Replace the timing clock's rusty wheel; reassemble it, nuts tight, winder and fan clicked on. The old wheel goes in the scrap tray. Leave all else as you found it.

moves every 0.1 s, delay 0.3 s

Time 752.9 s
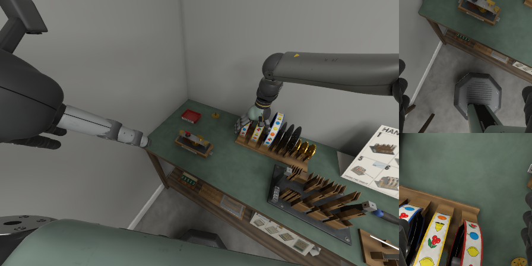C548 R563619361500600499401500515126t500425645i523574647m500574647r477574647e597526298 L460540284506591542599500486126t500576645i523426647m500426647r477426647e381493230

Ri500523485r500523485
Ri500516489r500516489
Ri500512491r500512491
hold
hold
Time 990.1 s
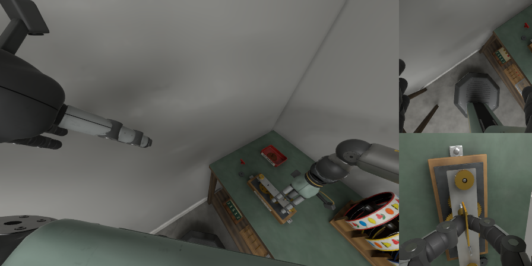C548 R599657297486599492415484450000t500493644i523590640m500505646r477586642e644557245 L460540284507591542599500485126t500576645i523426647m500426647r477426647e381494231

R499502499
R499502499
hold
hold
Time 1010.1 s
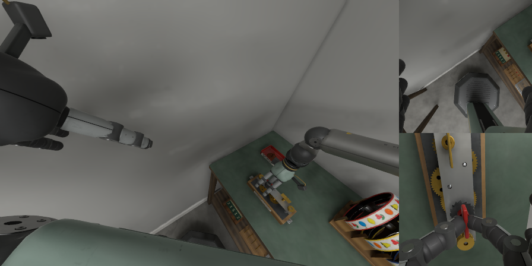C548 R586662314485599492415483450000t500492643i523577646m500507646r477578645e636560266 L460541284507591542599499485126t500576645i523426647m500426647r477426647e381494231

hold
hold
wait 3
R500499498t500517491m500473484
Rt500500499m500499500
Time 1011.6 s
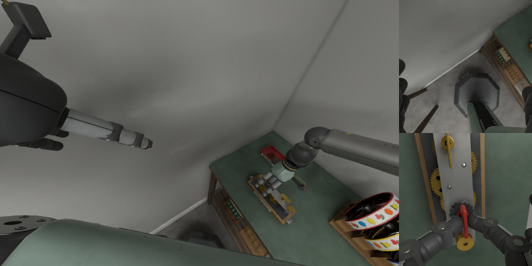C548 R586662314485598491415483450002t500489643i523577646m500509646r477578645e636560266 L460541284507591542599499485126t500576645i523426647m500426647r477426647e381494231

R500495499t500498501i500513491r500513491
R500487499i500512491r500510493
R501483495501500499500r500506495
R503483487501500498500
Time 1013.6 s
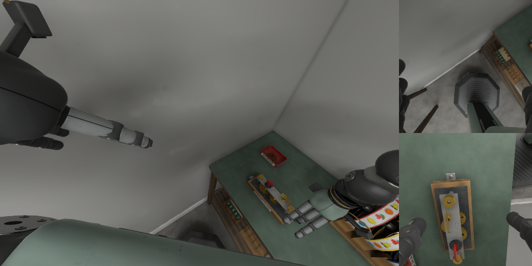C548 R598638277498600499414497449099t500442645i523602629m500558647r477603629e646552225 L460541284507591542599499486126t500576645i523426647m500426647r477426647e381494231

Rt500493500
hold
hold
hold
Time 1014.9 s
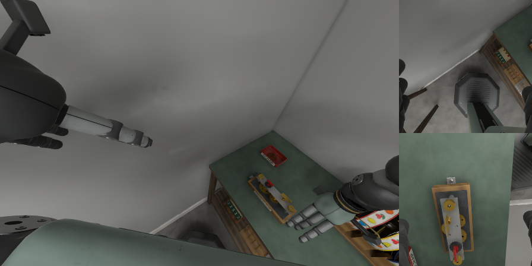C548 R599636275498600499414498449126t500424645i523602629m500574647r477603629e646551223 L460541284507591542599500485126t500576645i523426647m500426647r477426647e381494232

done
